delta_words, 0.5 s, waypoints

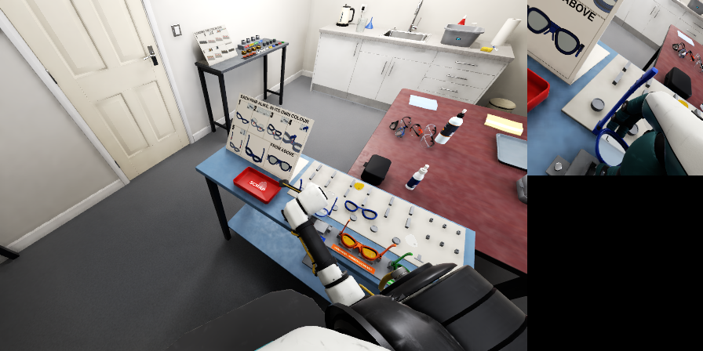R 159 656 470, -12 98 14, 49 -7 87, 39, tips 15 18 124, 24 72 125, 6 72 125, -10 41 58, -21 40 52. Base. Head -23 47. Camera 714, 0 73 68, 100 0 0

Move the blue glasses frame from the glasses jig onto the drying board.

R right 3 up 1 away 84 tipnear 1 tipright 1 close 15t501517497i499491499m499492497r499503498l500501499 B500500500
